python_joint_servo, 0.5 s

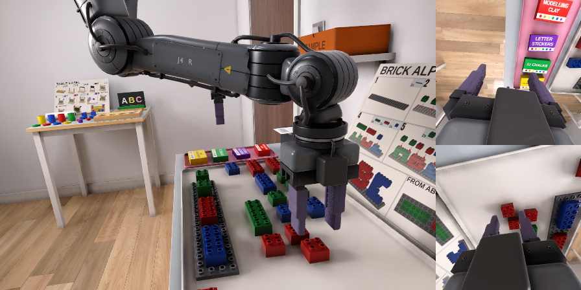R joints 15 4 26 68 22 -83 34, 454 -459 827, -1 0 -100, -99 -15 1, 44. L joints -15 6 -21 110 3 -94 19, 320 140 881, 0 0 -100, 0 -100 0, 94. Torso joints 586. Base. Camera 323 -821 1062, -2 96 -28, 100 0 -7
right.servo_j([0.256, 0.074, 0.446, 1.189, 0.391, -1.452, 0.587])
right.gripper.move(0.044)
left.servo_j([-0.259, 0.107, -0.367, 1.923, 0.052, -1.642, 0.329])
left.gripper.move(0.094)
torso.move(0.586)
base.move(0.000, 0.000, 0.000)

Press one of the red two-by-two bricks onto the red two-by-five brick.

right.servo_j([0.268, 0.065, 0.469, 1.128, 0.372, -1.386, 0.584])
left.servo_j([-0.260, 0.106, -0.366, 1.923, 0.052, -1.643, 0.328])
